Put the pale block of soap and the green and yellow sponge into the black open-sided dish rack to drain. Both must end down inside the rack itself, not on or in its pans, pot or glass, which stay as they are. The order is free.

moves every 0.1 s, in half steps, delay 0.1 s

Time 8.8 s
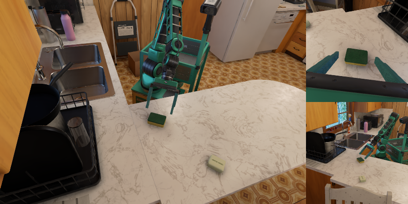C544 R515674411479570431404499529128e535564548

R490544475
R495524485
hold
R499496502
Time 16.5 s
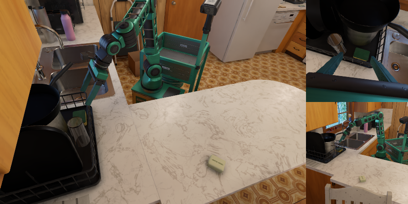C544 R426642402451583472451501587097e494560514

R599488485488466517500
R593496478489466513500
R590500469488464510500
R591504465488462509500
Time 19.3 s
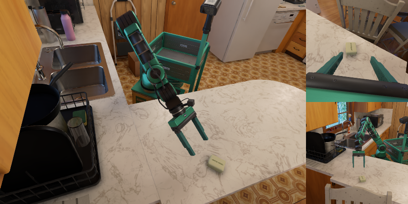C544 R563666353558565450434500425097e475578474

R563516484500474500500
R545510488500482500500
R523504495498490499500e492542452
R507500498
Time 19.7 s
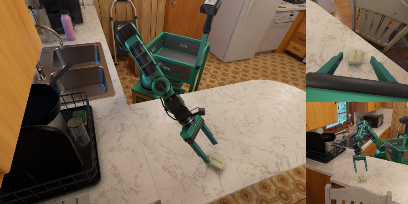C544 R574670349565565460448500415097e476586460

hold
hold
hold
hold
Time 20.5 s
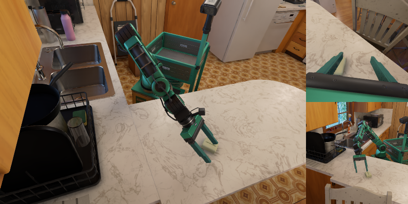C544 R575670351566564461449500414097e475587460

R507500575501502503494
R511512576
R516528561502500501488
R520544533502500501500
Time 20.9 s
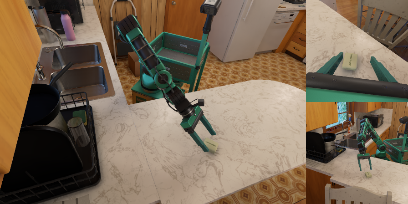C544 R577672365565565460448500415093e476580469

R523548506502500501497e492542444
R522544493
R516532491500500500500
R510516497
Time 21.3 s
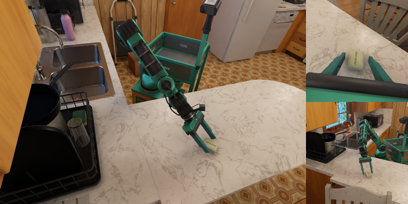C544 R581682366565566461448501415082e477583464

hold
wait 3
R502496501500500500464
hold
R501498503
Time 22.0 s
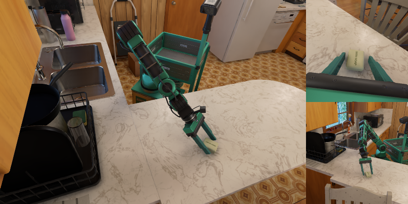C544 R582683366564566461448500415082e477585462

hold
hold
hold
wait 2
R499478502
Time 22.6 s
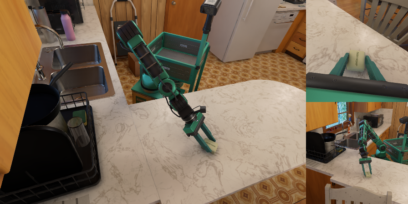C544 R582683366565566461448500415057e477585462

R497454501
R487428500500506500500
R474416497498514499500
R453412494498522499500
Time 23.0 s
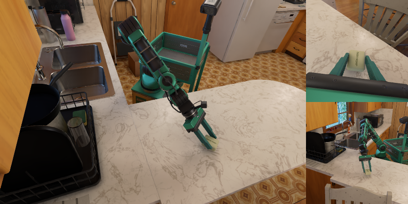C544 R580673365563566459445501416057e478581467

R435420492500530500500e497470554
R423426489500534500500e499472555
R419430490500536500500e508474554
R419442488499538502500e513478547
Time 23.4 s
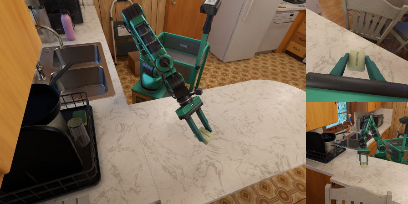C544 R566657363553566446429500430057e481571483

R421452489497538501500
R424460492498538499500
R422464491500538500500
R424470492500538500500
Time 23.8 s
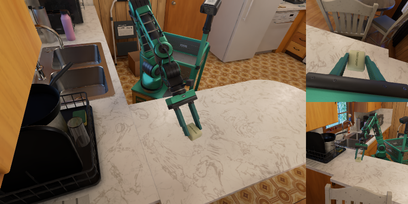C544 R549649360536566434412500452057e488565498

R426474493500538500500
R427478495500538500500
R432480495499538502500
R433480497499538502500
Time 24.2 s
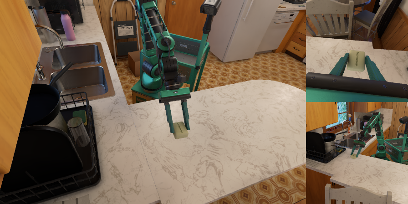C544 R534644358517566427403501477057e495562505

R431482496500538500500
R431482496500538500500
R431484496500536500500
R432484499500536500500
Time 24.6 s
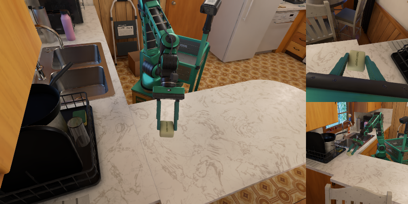C544 R519641357497566425400501505057e499561507

R430482498500538500500
R432482501499538502500
R430484500502538501500
R428486500502538501500e467526420
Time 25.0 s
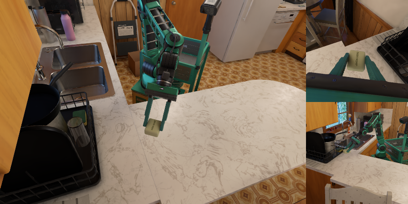C544 R504638356477567429405501531057e498562503

R428488500503538499500
R423490500503538499500
R423490500503536499500
R420492499503538499500
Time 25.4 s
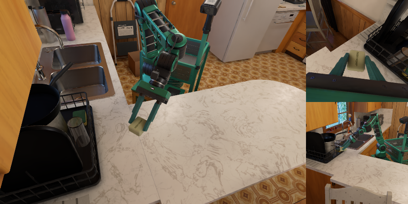C544 R489636355460568439417501556057e496565493

R420492499503538497500
R419494501503536497500
R416496502503536497500
R416498502504538495500e507546409
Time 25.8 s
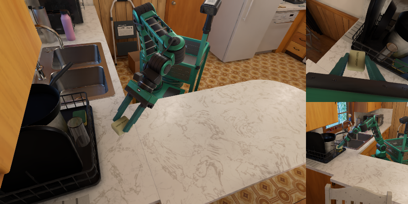C544 R471635355447571453435501576057e495569482

R417498500504538495500e520548409
R423498500504534495500e525550411
R429498502504530495500e525554411
R444498503503524497500e524552421
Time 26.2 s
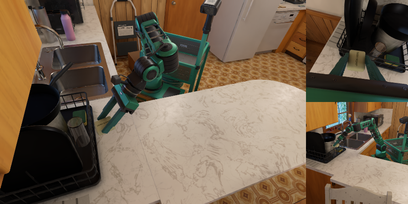C544 R454635354441575471456501590057e498575469

R461498503503518499500e520546433
R482496504
hold
hold
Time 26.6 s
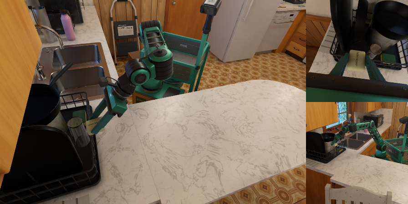C544 R447635354439576478466500594057e503580461

R499500502
R497500501501500498500
R484506498503500492500
R469514493503500486500e489540449
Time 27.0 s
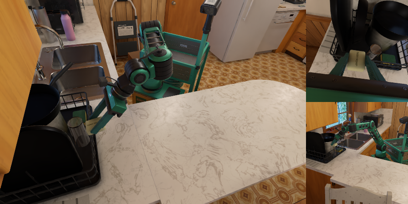C544 R447635354440577479466500594057e503581461

R449526488506502479500e486556433
R442532485509500474500e477576415
R438548484509500474500
R449556488506500477500
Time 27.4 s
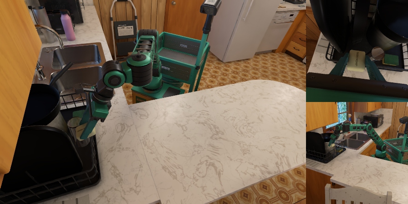C544 R436642351453587484467499594057e500587453

R462568493504500484500
R474576497503500491500
R487576500502500494500
R489578500
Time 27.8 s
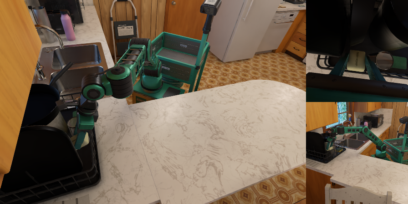C544 R428656348462592487467499594057e491595446

R491574501499500496500
R491572501
R495560502
R499548504
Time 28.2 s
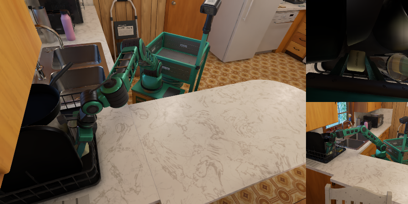C544 R426672347464593488467500594057e482597447

R501538504
R502528505501498498510e480538472
R503514503
hold
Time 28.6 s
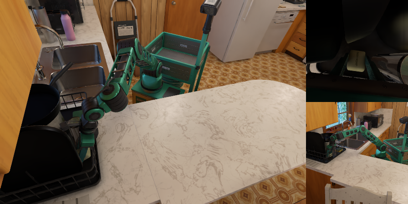C544 R426680347465593488466500594057e478598448

R502498505
hold
hold
hold
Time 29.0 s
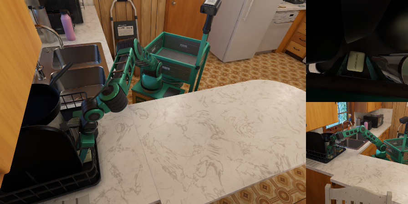C544 R426680347465593488466500594067e477598447

hold
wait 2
R500502506
hold
hold
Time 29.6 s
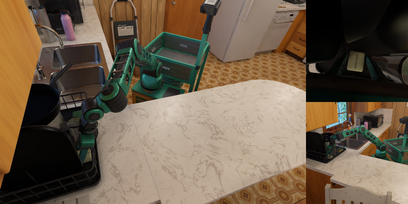C544 R426680347465593488466500594067e477598447

hold
hold
R502476505
R504452506498502499500
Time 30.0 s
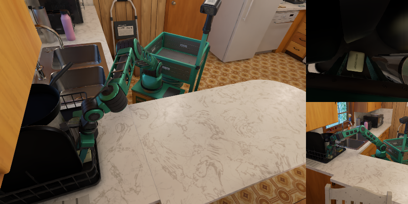C544 R426680347465593488466500594067e477598447

R508424507497502501500
R509412510
R517396511498500506500
R522398514497500509514
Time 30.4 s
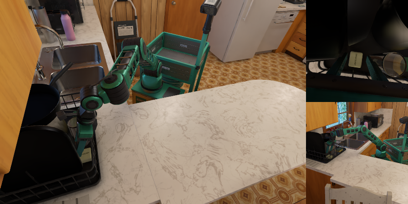C544 R427663348464593487467501594067e483596447

R541404521495500515500
R557416525493500521536
R576432532491500526500e561462532
R585450535492502529517e560460539
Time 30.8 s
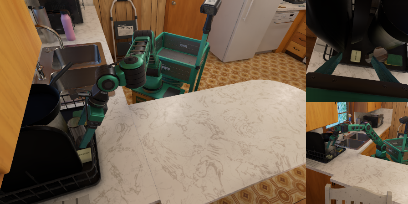C544 R437644351454587483466501594103e495589452

R587458536490500528500
R576464530491500526507e556484520
R557470525493500521500e548498502
R541482515497500514500e533510486
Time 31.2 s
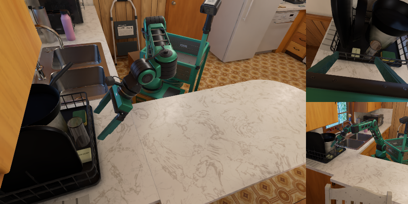C544 R454636357438575477466501594128e507577466

R516492510
R509496505
hold
hold
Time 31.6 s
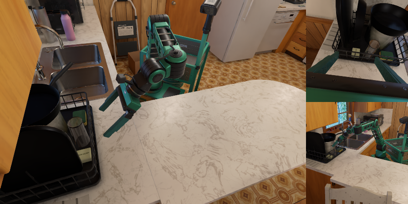C544 R457634358435572477466500594128e512576468

hold
hold
hold
hold
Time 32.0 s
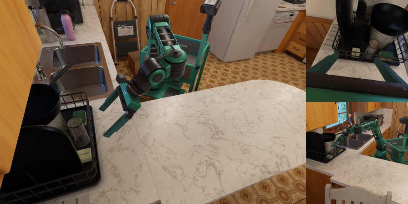C544 R457634358435572477467500594128e512576468

hold
hold
hold
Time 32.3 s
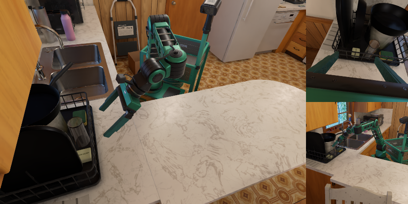C544 R457634358435572477467500594128e512576468

hold
hold
hold
hold
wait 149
done
